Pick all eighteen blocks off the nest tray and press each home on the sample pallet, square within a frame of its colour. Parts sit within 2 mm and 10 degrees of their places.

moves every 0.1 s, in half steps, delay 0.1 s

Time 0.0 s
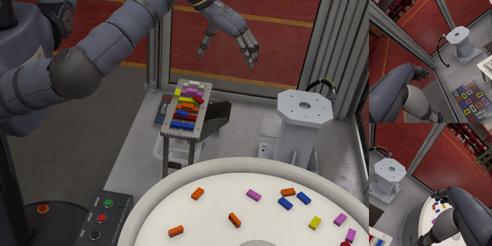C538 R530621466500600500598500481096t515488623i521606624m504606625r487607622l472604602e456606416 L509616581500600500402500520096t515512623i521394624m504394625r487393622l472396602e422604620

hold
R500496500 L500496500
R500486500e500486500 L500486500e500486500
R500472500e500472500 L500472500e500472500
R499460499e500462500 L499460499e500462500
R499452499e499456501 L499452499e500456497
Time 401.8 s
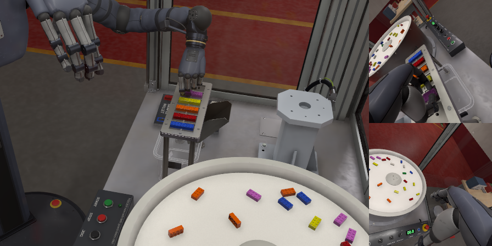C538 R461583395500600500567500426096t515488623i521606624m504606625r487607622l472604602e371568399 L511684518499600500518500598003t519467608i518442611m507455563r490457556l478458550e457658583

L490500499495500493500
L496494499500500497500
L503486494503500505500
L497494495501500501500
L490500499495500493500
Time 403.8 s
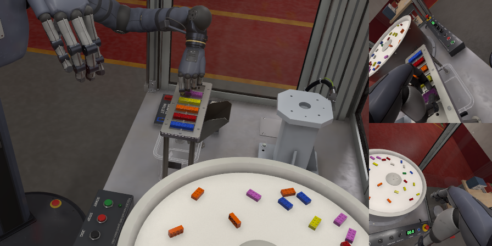C538 R461584395500600500567500426096t515488623i521606624m504606625r487607622l472604602e371568399 L511684518500600501518499598003t519467608i518442611m507455563r490457556l478458550e457658584

L490496499495500493500
L494492497500500497500
L500486494503500505500
L496492496501500501500
L490496499495500493500
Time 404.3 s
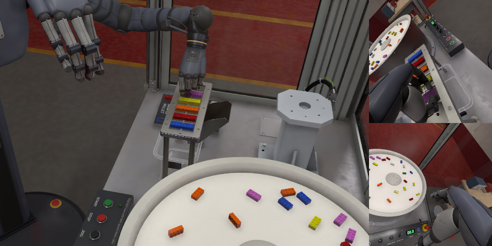C538 R461584395500600500567500426096t515488623i521606624m504606625r487607622l472604602e371568399 L511684518497600502518499598003t519467609i518442611m507455563r490457556l478458550e458657583

L494492497499500499500
L500486494503500505500
L496492496501502501500
L490496499497500492500
L494492497499500499500
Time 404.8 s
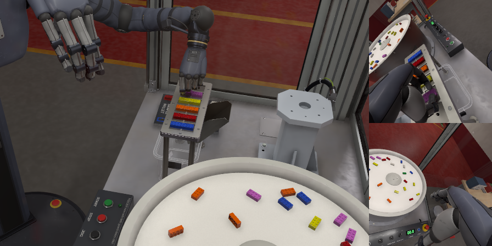C538 R461584395500600500567500426096t515488623i521606624m504606625r487607622l472604602e371568399 L511684518498600501518499598003t519467608i518442611m507455563r490457556l478458550e458657583

L500486494502500507500
L496492496501500501500e507490504
L490496499497500492500
L494492497500500497500
L503486494503502508500
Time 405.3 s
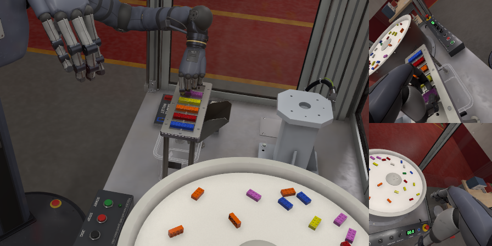C538 R461584395500600500567500426096t515488623i521606624m504606625r487607622l472604602e371568399 L510684518500600500518500598003t518467608i518442611m507455563r490457556l478458550e457657585

L501488496502502504500
L500492497498500496500
hold
hold
hold
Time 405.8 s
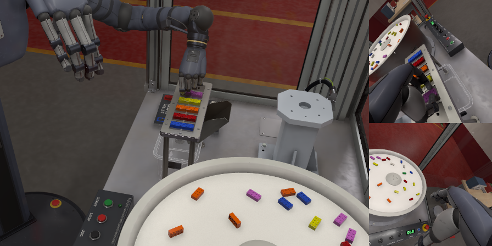C538 R461583395500600500567500426096t515488623i521606624m504606625r487607622l472604602e371568399 L511684518499600501518499598003t519467609i518442611m507455563r490457556l478458550e458657584

L499500499
hold
hold
hold
hold
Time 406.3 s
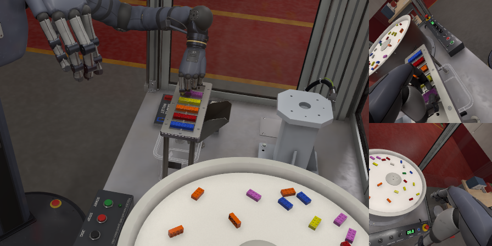C538 R461583395500600500567500426096t515488623i521606624m504606625r487607622l472604602e371568399 L511684518499600501518499598003t519467608i518442611m507455563r490457556l478458550e458657584

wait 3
Lt502476483i505521483
Lt501487493i502511493
Lt500501500i500501500
Lt500502500i500498500
L500500500t500503500i500497500
Lt500504500i499495500
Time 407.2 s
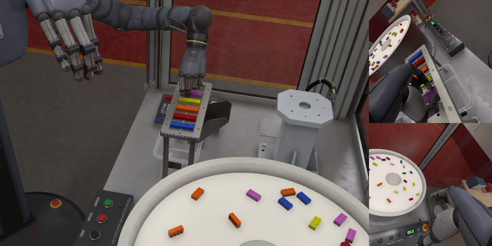C538 R461584395500600500567500426096t515488623i521606624m504606625r487607622l472604602e371568399 L511683518499600501518499598005t519469608i518442611m507455563r490457556l478458550e458657584

Lt499506499i499491498m500501503r500502502l501501502
Lt499502499i499494498m500501506r500503504l500501503
Lt499500499i500498498r500502507l501502506
Lt499498499m500500506l500500504
Lm500500506r500500503l500500502
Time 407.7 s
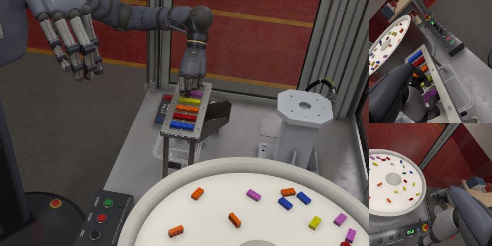C538 R461584395500600500567500426096t515488623i521606624m504606625r487607622l472604602e371568399 L511684518499600501518499598012t518472607i517434609m507456568r490460562l478460555e458657584

Lr500500502l500500502
Lr500500502
L501502499r500500502
L506506500501500499500r500500502l501500501
L504510501496500499500l501500501
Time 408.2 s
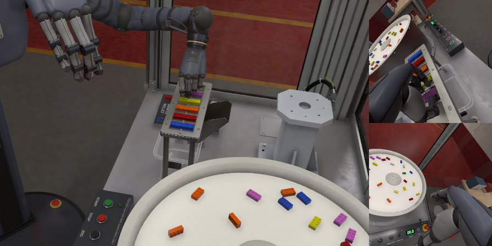C538 R461583395500600500567500426096t515488623i521606624m504606625r487607622l472604602e371568399 L511684518499600501518499598011t517471607i517434608m507456573r490460565l478460558e458657584

L503514503487500499500
L500512503486500501500m499500501l500501501
L500510503
hold
L500508500501500501500i500502500
